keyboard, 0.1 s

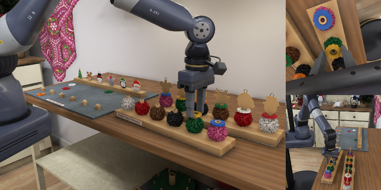R 141 256 681, -1 100 1, -71 0 -70, 38. Base. Camera 348, -1 29 96, 100 3 0

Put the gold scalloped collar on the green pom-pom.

> f2 x5
